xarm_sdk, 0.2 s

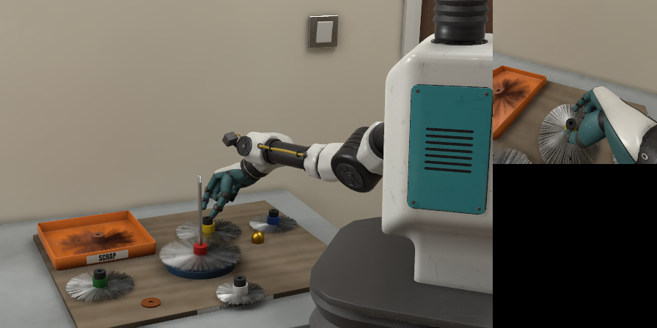R 592 -571 831, 38 37 -85, 70 -71 0, 25, tips 15 19 124, 15 74 125, 6 44 74, -10 40 66, -21 39 60. Base. Camera -97 1001 1468, 34 -89 -29, -93 -36 0
arm.set_servo_cartesian([592.1, -571.2, 831.3, 179.9, -32.1, 44.7])
arm.set_gripper_position(222)
arm.move_thumb(14.7, 18.8, 124.3)
arm.move_index(15.1, 74.1, 125.5)
arm.move_middle(6.4, 43.6, 73.7)
arm.move_ring(-9.7, 40.1, 66.1)
arm.move_little(-21.0, 39.2, 59.8)
base.move(0.0, 0.0, 0.0)

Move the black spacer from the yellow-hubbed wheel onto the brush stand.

arm.set_servo_cartesian([592.6, -570.0, 816.7, 179.9, -32.1, 44.7])
arm.set_gripper_position(157)
arm.move_thumb(14.7, 23.8, 124.3)
arm.move_index(15.1, 69.1, 125.5)
arm.move_middle(6.4, 43.7, 73.9)
arm.move_ring(-9.8, 40.5, 65.5)
arm.move_little(-20.7, 39.3, 59.8)
